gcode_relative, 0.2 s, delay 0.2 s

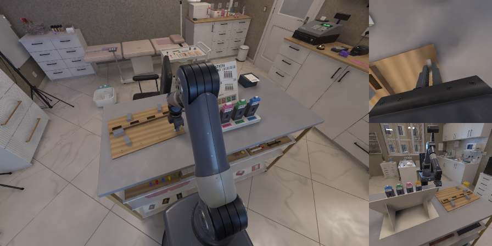R 548 0 926, 0 0 -100, -99 -11 0, 11. Base. Head -18 48. Camera 17 129 1575, 64 -21 -74, -32 -95 0

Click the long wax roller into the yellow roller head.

G91 G1 X-4.5 Y-38.8 Z40.1 A0.1 B-0.2 C-1.3 S0.0
